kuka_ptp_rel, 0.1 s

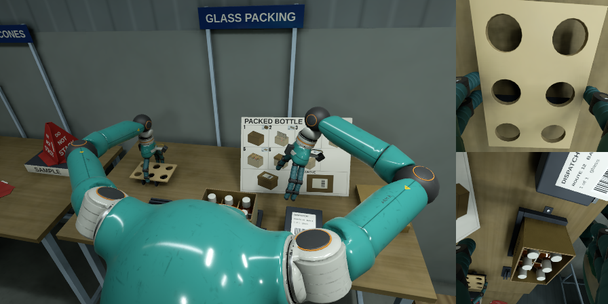R joints 83 58 -58 100 110 -87 -145, 428 -109 1034, -15 33 -93, -90 -43 -1, 126, tips 0 -75 145, 12 74 147, -12 74 147. L joints 68 71 -65 66 -89 81 -164, 519 475 890, 0 0 -100, -99 -11 0, 113, tips 0 67 145, 12 -63 146, -12 -63 146. Torso joints 485. Base. Camera -331 -223 1681, 76 31 -57, 33 -94 -6

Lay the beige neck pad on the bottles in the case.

L: PTP_REL {A1 0.01, A2 -0.02, A3 -0.01, A4 -0.05, A5 0.00, A6 0.00, A7 -0.03}
L: GRIP(96.0)
L: SET_thumb({thumb_x 0.0, thumb_y -4.3, thumb_z 0.2})
L: SET_index({index_x 0.0, index_y 3.2, index_z 0.5})
L: SET_middle({middle_x 0.0, middle_y 4.0, middle_z 0.7})
